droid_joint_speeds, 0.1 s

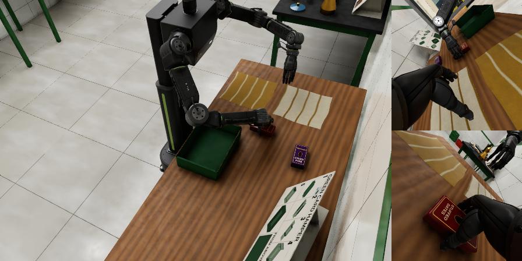R joints 43 36 -62 81 87 -59 -61, 494 -118 819, 0 0 -100, 4 100 0, 81, tips 12 -6 104, 18 87 105, 4 88 106, -10 88 102, -23 87 86. L joints 45 47 -50 93 89 -69 -50, 508 184 929, 0 0 -100, -18 98 0, 77, tips 13 6 105, 18 -84 106, 4 -84 106, -11 -85 102, -23 -84 88. Torso joints 780. Base. Camera 770 -1213 2075, -35 56 -75, 89 46 -7

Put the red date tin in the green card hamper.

[0.00, 0.00, 0.00, 0.00, 0.00, 0.00, 0.00, 0.14, 0.001, 0.014, 0.000, 0.000, 0.000, 0.000, 0.000, 0.000, 0.000, 0.000, -0.016, 0.000, 0.000, 0.000, 0.000, 0.00, 0.00, 0.00, 0.00, 0.00, 0.00, 0.00, 0.04, 0.000, 0.000, 0.000, 0.000, 0.000, 0.000, 0.000, 0.000, 0.000, 0.000, 0.000, 0.000, 0.000, 0.000, 0.000, 0.000, 0.000, 0.000, 0.00]
